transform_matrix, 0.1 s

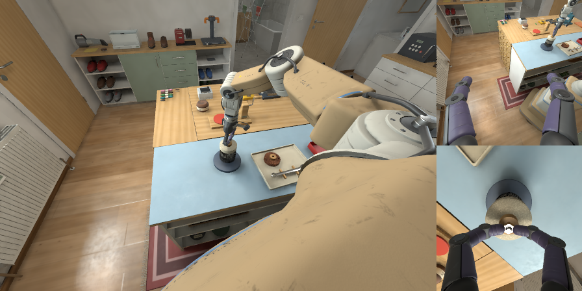R 425 -434 1014, 0 0 -100, -37 93 0, 12, tips 0 -15 130, 0 13 130. L 296 492 1346, 55 -66 -51, -73 -68 8, 126, tips 0 75 146, 0 -74 147. Base. Head -42 48. Camera 58 -26 1585, 50 -46 -74, -67 -74 1
right matrix: -0.930 -0.368 0.002 0.425 -0.368 0.930 0.004 -0.434 -0.004 0.003 -1.000 1.014; gripper: 0.012; thumb: 0.000 -0.015 0.130; index: 0.000 0.013 0.130
left matrix: 0.399 -0.733 0.551 0.296 -0.329 -0.675 -0.660 0.492 0.856 0.082 -0.510 1.346; gripper: 0.126; thumb: 0.000 0.075 0.146; index: 0.000 -0.074 0.147
base: 0.000 0.000 0.000
head: -0.732 0.846

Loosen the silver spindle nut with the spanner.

right matrix: -0.633 -0.774 0.006 0.426 -0.774 0.633 0.003 -0.433 -0.006 -0.003 -1.000 1.013; gripper: 0.000; thumb: 0.000 -0.011 0.128; index: 0.000 0.006 0.127
left matrix: 0.399 -0.733 0.551 0.296 -0.329 -0.675 -0.661 0.492 0.856 0.083 -0.510 1.346
